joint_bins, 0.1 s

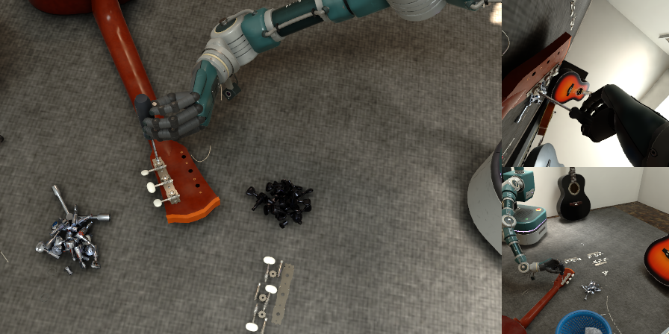R joints 34 57 -66 30 31 68 -30, 585 -561 146, 97 -24 -9, 25 95 19, 18, tips 4 28 123, 21 61 125, 4 63 126, -13 64 123, -28 60 109. Torso joints 9. Camera 823 -87 1004, -34 -33 -88, -80 60 8

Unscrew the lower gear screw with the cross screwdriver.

126 132 129 136 130 122 124 9 128 128 128 128 128 128 128 128 128 128 128 128 128 128 128 128
